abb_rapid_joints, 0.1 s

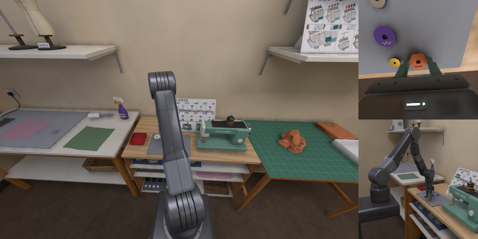R joints -19 54 97 0 29 18, 504 84 31, -1 0 -100, 1 -100 0, 49. Torso joints 482. Base. Camera -81 7 776, 79 5 -62, 7 -100 0
MoveAbsJ [-18.9,54.0,97.3,0.2,29.0,18.1], vmax, fine, tool0;
g_MoveTo 48.7;
Set_torso [482.0];
Set_base [0.0,0.0,0.0];

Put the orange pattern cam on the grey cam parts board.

MoveAbsJ [-19.0,55.3,97.2,0.2,27.7,18.2], vmax, fine, tool0;
g_MoveTo 44.3;
